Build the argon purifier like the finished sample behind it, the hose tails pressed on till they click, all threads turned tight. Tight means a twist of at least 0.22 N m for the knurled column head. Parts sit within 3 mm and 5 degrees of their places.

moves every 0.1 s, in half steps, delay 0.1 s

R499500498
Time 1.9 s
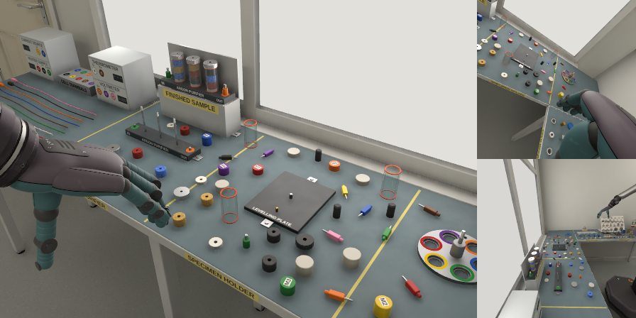C533 R460578334500600500577500563096t515488623i521606624m504606625r487607622l472604602e366480315

hold
Ri501500500r500489501l500498501
Ri502500500m501500500r500458494l502476507
Rm502500500r502437467l506446496
Rm502500500r503451448l507440468
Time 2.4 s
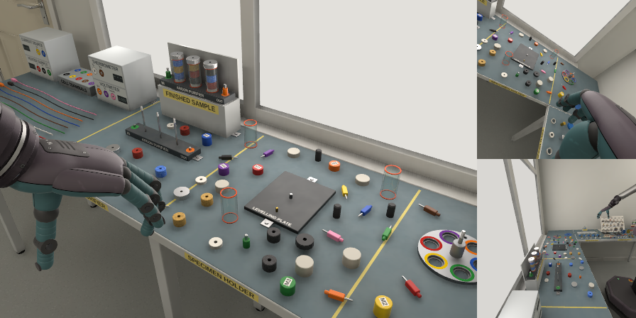C533 R460578334500600500577500563096t515488623i523605624m505606625r488560612l474575609e366480315

Ri501500500l505463455
Rl501490466
hold
Rr500500498l500502495
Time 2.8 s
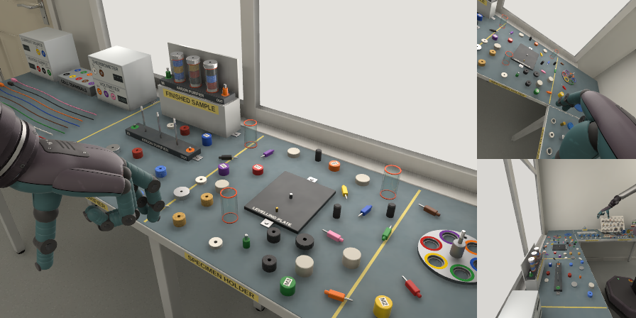C533 R460578334500600500577500563096t515488623i524605624m506606625r490539570l478538563e366480315

Rr500501496l501501497 B502502500
Rr500501496 B508508500
Rr500500498l500500499 B516517500
Rr500500499 B525526500
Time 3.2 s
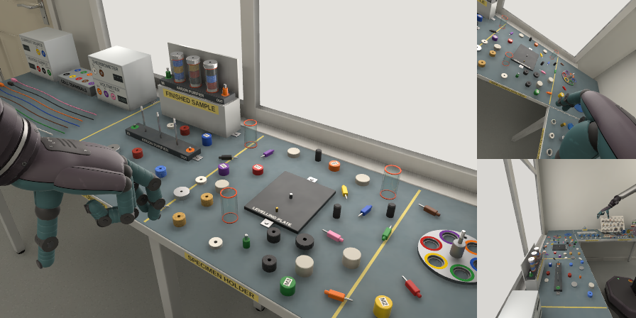C533 R461578337500600500577500563096t515488623i524605624m506606625r490540567l479539560e367480319

B532533500
B538539500
B543544499
B546548499
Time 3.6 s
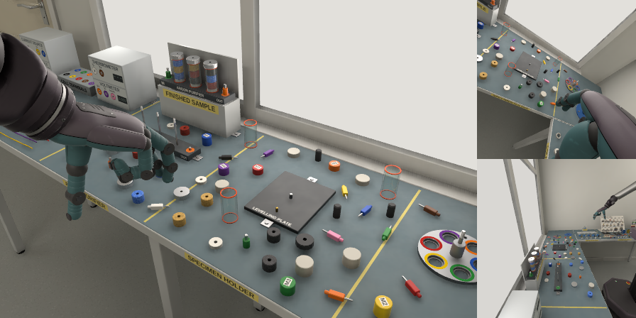C533 R462578359500600500577500563096t515488623i524605624m506606625r490540566l479539560e368480340

B548550500
B549550500
B548549500
B546547499
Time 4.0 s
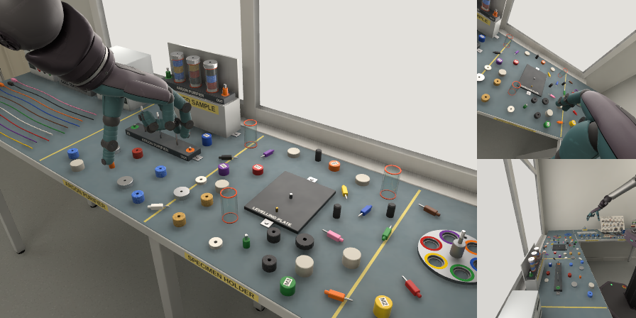C533 R465578388500600500578500563096t515488623i524605624m506606625r490540566l479539560e371480369

R499498498 B542544500
B537538500
B530532500
B523524500
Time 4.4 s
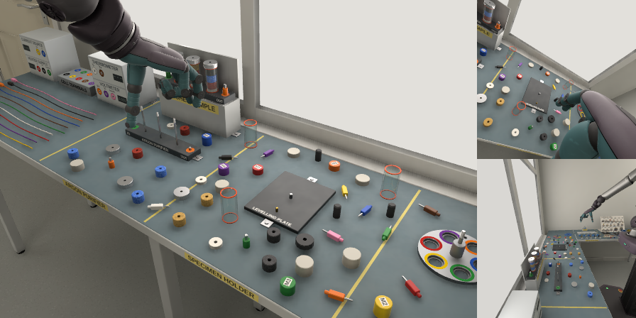C533 R467578411500600500578500563096t515488623i524605624m506606625r490540566l479539560e372480391

B516516500
B508507500
hold
hold
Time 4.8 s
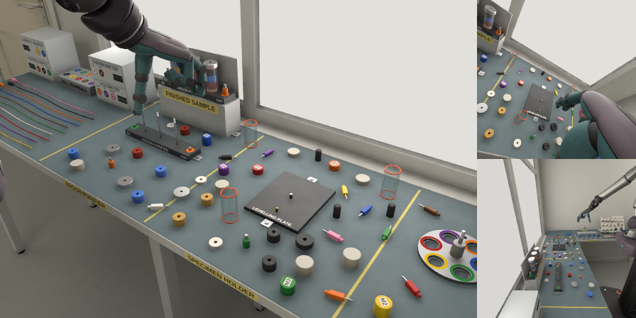C533 R468578416500600500578500563096t515488623i524605624m506606625r490540566l479539560e373480397

hold
hold
hold
hold
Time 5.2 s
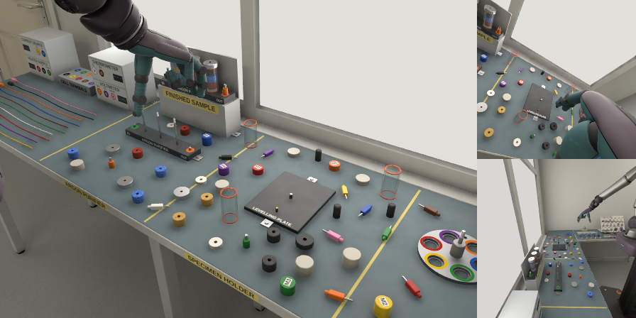C533 R468578416500600500578500563096t515488623i524605624m506606625r490540566l479539560e373480397

hold
R504516500500496500500t500503501i500496501m500496500
R510536501500490500500t500512501i500485501m500488500
R520566503500480500500m500488500
R529592502500472500500t500512500i500489500m500488500
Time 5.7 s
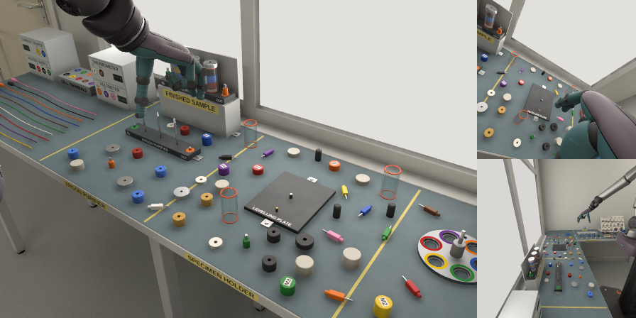C533 R468581416500600500576500565085t515496625i524594626m506598625r490540566l479539560e378481396

R536614503500466500500t500511500i500489500m500488500
R540626503500464500500t500513500i500489500m500488500
R540632505502462499500t500513500i500489500m500488500
R540634505502462499500t500511500i500495500m500489500
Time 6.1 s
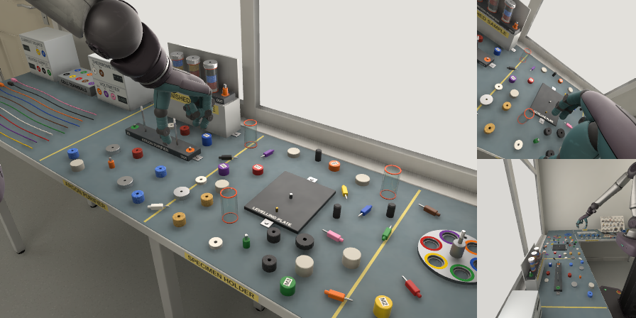C533 R474598417499600499563501578056t515511624i524580626m506583625r490540566l479539560e399488388

R535634506502466499500t500503500i500495500m500495500
R530636504501470497500t500502500i500496500m500496500
R520636503499480498500t500503500
R510638501t501511499i500494499m500494499r500500499l500500499
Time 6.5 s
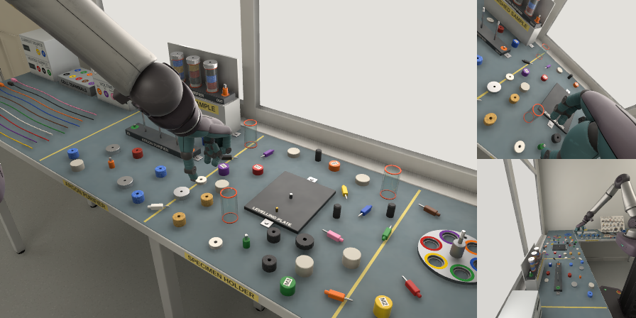C533 R480620418500600500547500588042t515517624i524574626m506574625r490540566l479539560e419501379

R503634501t500502500i500500499m500499500r499500500l501500500
R498628501i500501500m500501500r499500500
R497608499r500500501
R496584500
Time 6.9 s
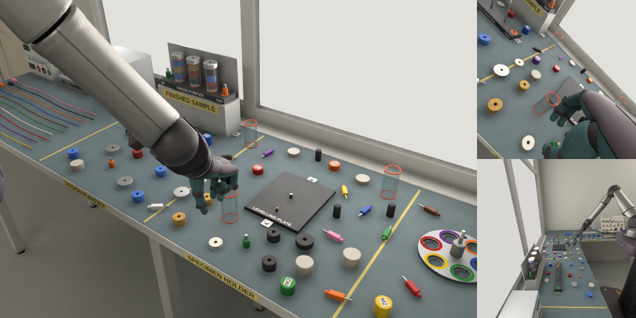C533 R481641418500600500544501590037t515521624i524573625m506573625r490540566l479539560e431517371

R497552499
hold
Rr500500499
hold
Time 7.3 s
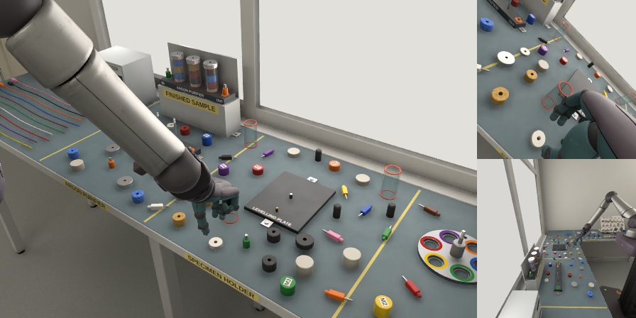C533 R481650418500600500545500590038t515520624i524573625m506573625r490540567l479539560e433523368

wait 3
R496496500
R495496498
hold
hold
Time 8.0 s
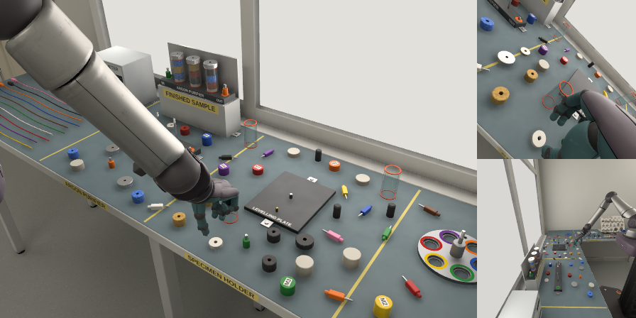C533 R481650418500600500545500589038t515520624i524573625m506573625r490540566l479539560e433523367

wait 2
R498510501t500497500i500504500m500504500
R498522501
R498540501
R498550501
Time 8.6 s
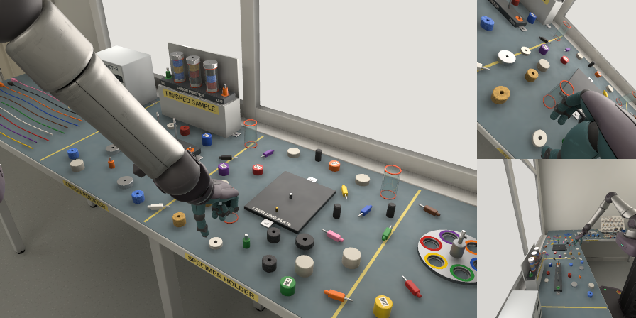C533 R481652418500600499545500590044t515518624i524577625m506577625r490540566l479539560e434525366

R498550501
R500544500e517542489
R498528501e510528494
Re505514497
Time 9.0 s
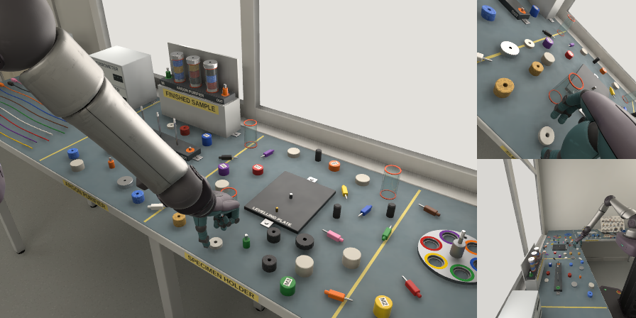C533 R481659418500600500545500589045t515517624i524577625m506577625r490540566l479539560e437532364

hold
hold
hold
R497500499
R497504499
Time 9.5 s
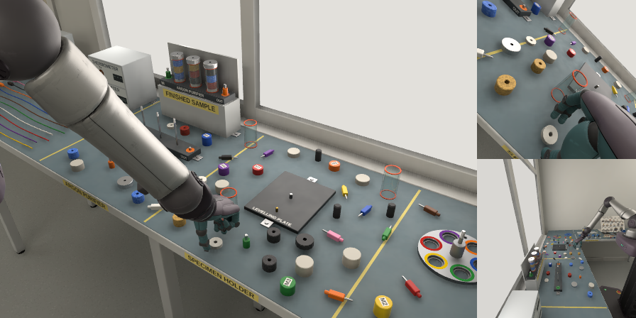C533 R481661418500600500545500590045t515517624i524577625m506577625r490540566l479539560e437533364

R497508499
R499510498
R498512501
R498512501
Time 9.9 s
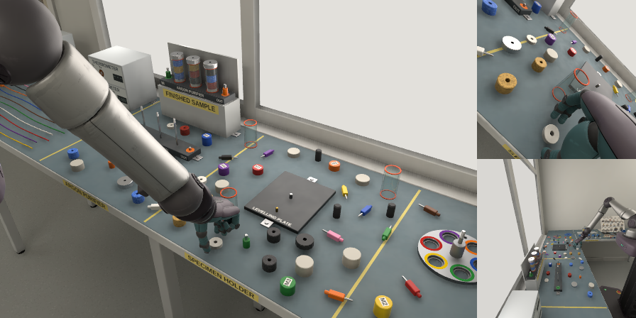C533 R481662418500600500545500589045t515517624i524577625m506577625r490540566l479539560e438535363

R498512501
R497510499
R497510499
R497498499
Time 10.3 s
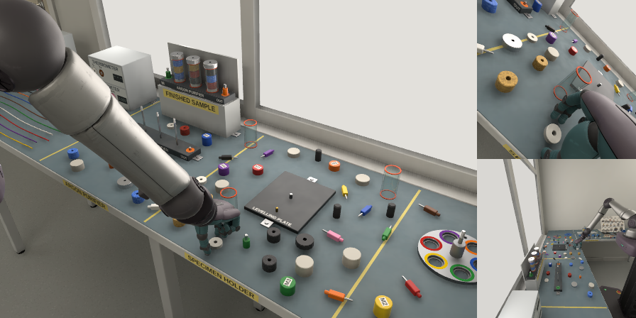C533 R481664418500600500545500590045t515517624i524577625m506577625r490540566l479539560e438536363

hold
hold
hold
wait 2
R500500500t500506500i500495500m500495500
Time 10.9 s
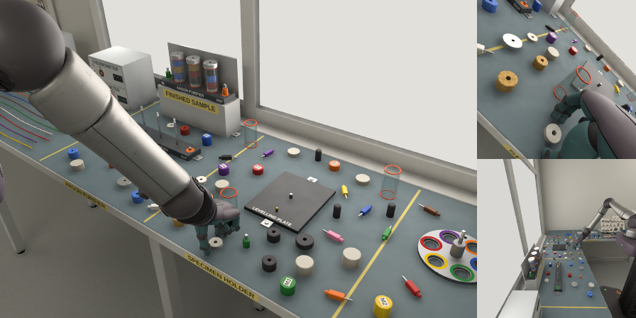C533 R481664418500600500545500589045t515517624i524577625m506577625r490540566l479539560e438536363

hold
R500502500t500505500i500495500m500495500
Rt500505500i500495500m500495500
Ri500495500m500495500
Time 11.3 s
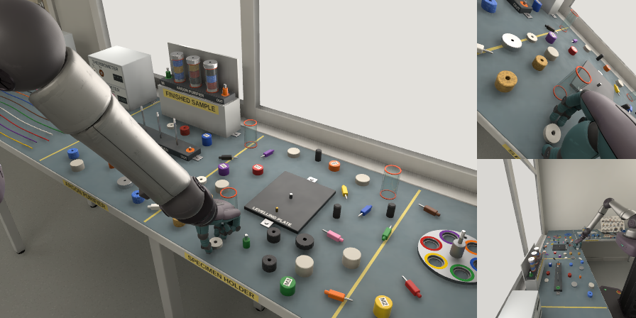C533 R481664418500600500545500589035t515522625i524572625m506572625r490540566l479539560e438536363

Rt500505500i500495500m500495500
Rt500506500i500494500m500495500
Ri500494500m500495500
Rt500507500i500494500m500495500
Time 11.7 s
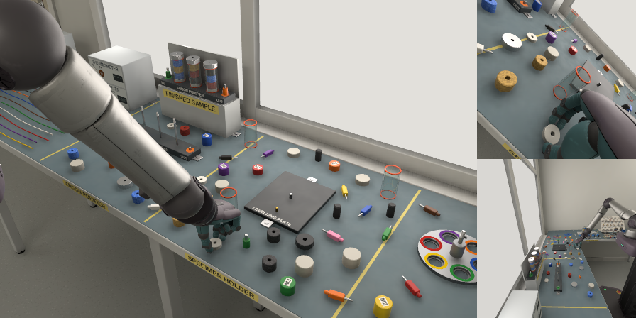C533 R481663418500600499545501589026t515524625i524565626m506565625r490540566l479539560e438536363

Rt500503499i500499500m500499500
Rt500508498i499498499m500499499l500500499
Rt500511497i499496498m500497498r500500497l500500497
R498492501502500499500
R499472503t501511498m500496499r500500497l501500497
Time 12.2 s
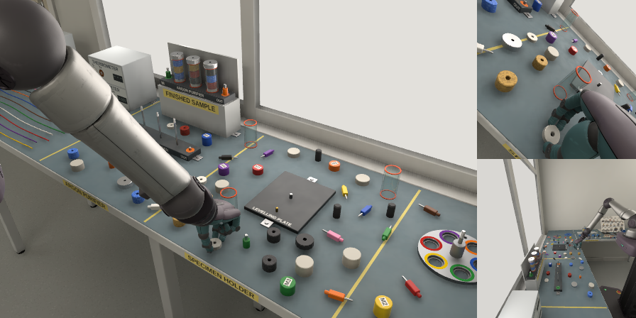C533 R481663418500600499545501589023t515526625i524564625m506564625r490540564l479539557e438536363

R495444512r500500497
R488412527t501510498r500500497l501501498
R475400553500502500500i499495499m500495498r500500497l500500498
R464404584500504500500
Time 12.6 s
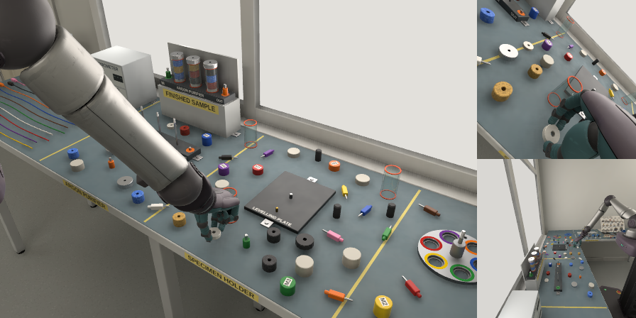C533 R480653421500600500545500589023t515526625i524564625m506564626r490540560l479540555e435526366

R455424608500506500500r500501498l500500498
R448444625500506500500
R443458632500508500500
R443466637500508500500r499501499l500501499
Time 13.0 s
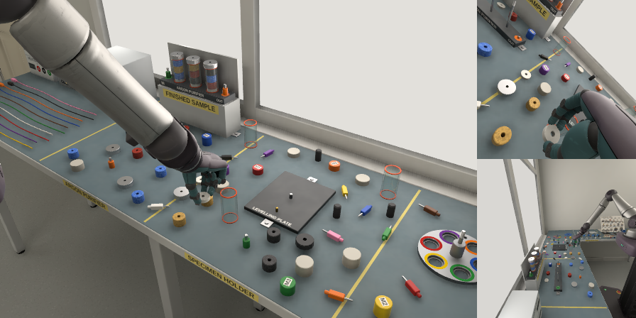C533 R473642439500600500548500588023t515526625i524564625m506564625r490541558l479540553e433519373

R442468638500508500500e521514530
R442468638500506500500e526520538
R442468638500506500500r500501499l500501499
R442468638502506499500
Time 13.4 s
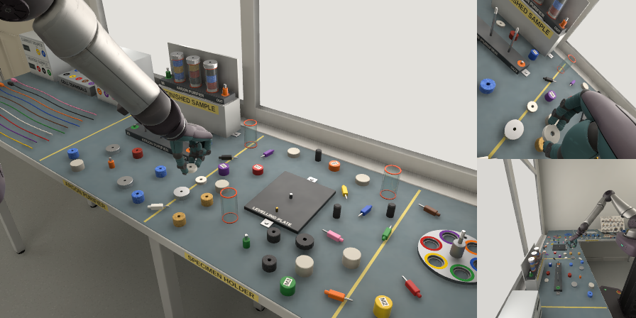C533 R464638461500600500551500586023t515526625i524564625m506564625r490541557l478541552e436521378

R443468637502508499500e528518576
R443470637502508499500e524514588
R443468637500508500500e519510599
R444468639500508500500e512508608
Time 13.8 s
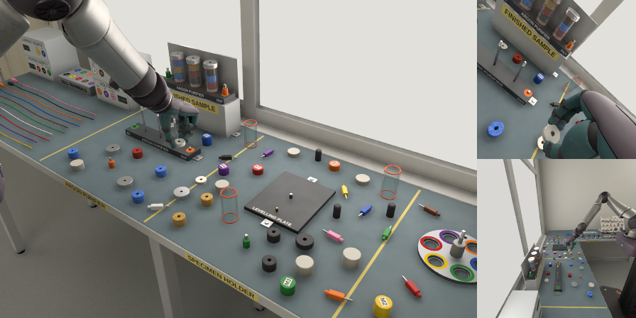C533 R456633483500600500555500584023t515526625i524564625m506564625r490542557l478542551e440523391

R442468638500508500500e506508613
R442468638e500510615
R442470638502506499500e495512615
R443468637502506499500e489514616
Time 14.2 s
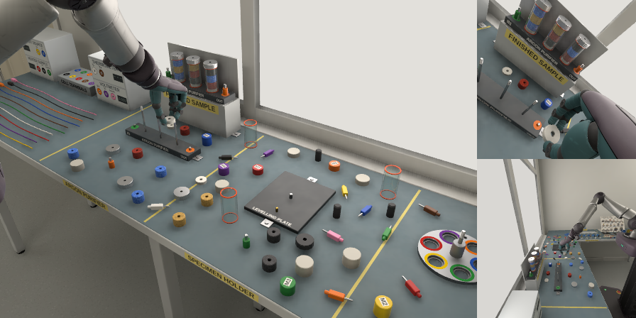C533 R447628505500600500558500582023t515526625i524564625m506564625r490542557l478542551e441525409

R445480631500508500500e486522615
R449498622500508500500e485534613
R459520598
R473538563
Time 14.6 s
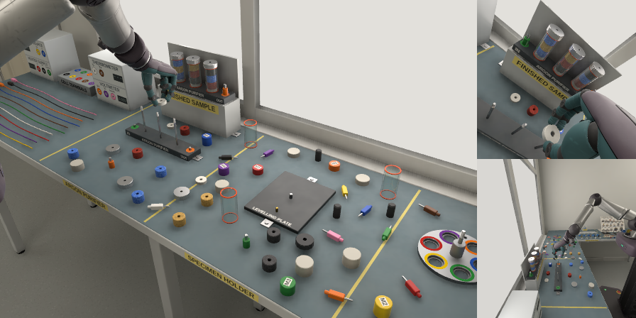C533 R439627525500600500561500579023t515526625i524564625m506564625r490542557l478542551e438529427

R487538530
R495526507
R497512499
hold
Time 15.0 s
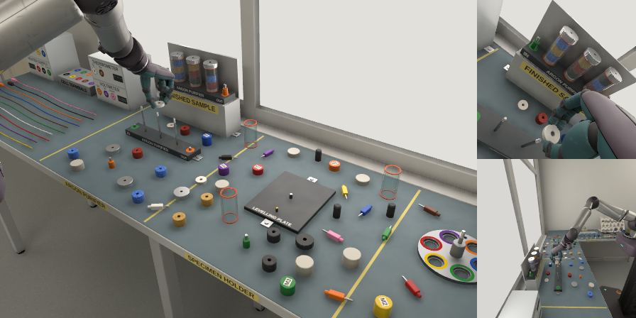C533 R438632529500600500561500579023t515526625i524564625m506564625r490542557l478542551e438533432

R499500498
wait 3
R501498497
R503498496
hold
hold
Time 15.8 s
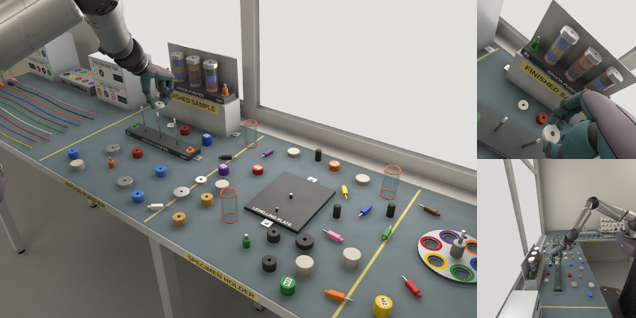C533 R438632529500600500561500579023t515526625i524564625m506564625r490542557l478542551e438533432

hold
hold
R495502496
R490508494
R484512493
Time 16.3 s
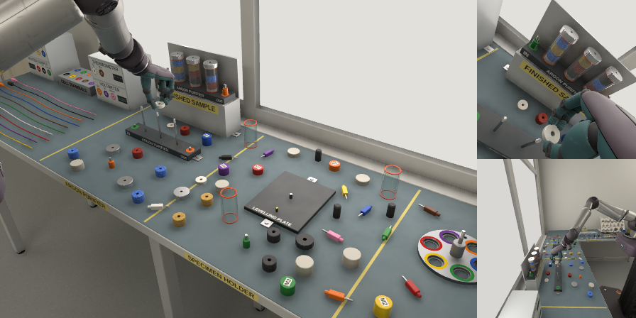C533 R437633529500600500561500579023t515526625i524564625m506564625r490542557l478542551e438533432

R483512491
R487508493
hold
hold
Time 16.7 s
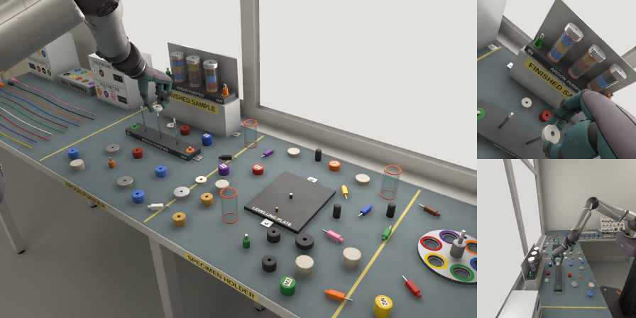C533 R435634528500600500561500579023t515526625i524564625m506564625r490542557l478542551e438534433

R498500497
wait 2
R501500497
R501504497
R499508498
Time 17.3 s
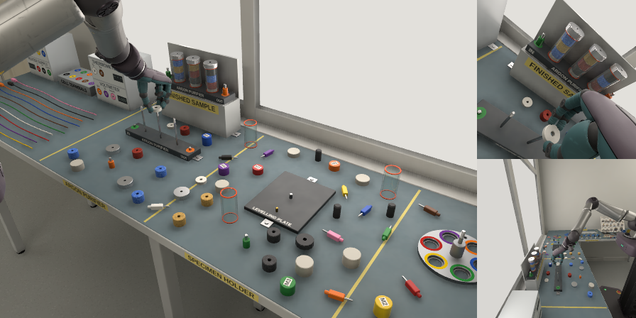C533 R435635528500600500561500579023t515526625i524564625m506564625r490542557l478542551e438534433

R499510498
R499510498
R499510498
R501510497
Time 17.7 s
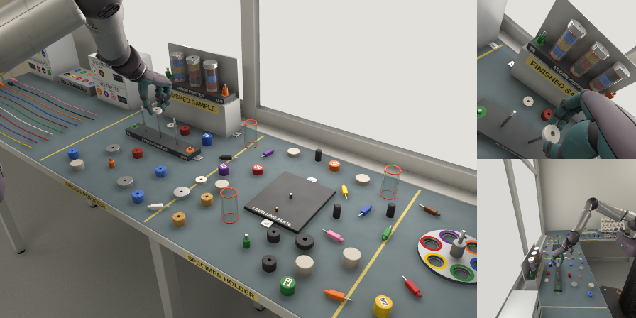C533 R435637528500600500561500579023t515526625i524564625m506564625r490542557l478542551e439535433

R501510497
R501508497
hold
hold
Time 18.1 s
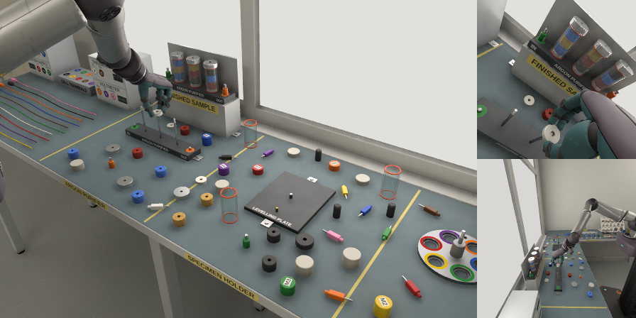C533 R435638528500600500561500579023t515526625i524564625m506564625r490542557l478542551e439536434

hold
hold
R498512497
R498528497e508528507
R498552497
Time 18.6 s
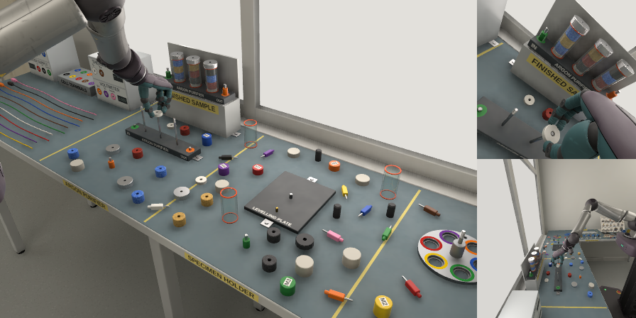C533 R435640528500600500561500579023t515526625i524564625m506564625r490542557l478542551e439537434

R501568497
R501578497
R499578498
R499568498
